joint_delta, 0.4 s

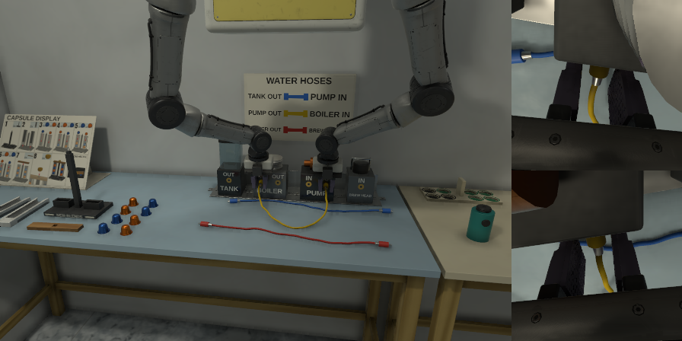R joints 29 27 -86 82 24 -59 74, 364 -128 73, 18 -1 -98, -2 -100 0, 27. L joints 17 21 -64 80 16 -64 57, 370 101 73, 18 -1 -98, -3 -100 1, 27. Torso joints 662. Base. Camera -822 -46 549, 93 13 -34, 13 -99 -1

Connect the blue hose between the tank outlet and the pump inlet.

R501513500533497481511500 L494511503535497478509501 B500500500
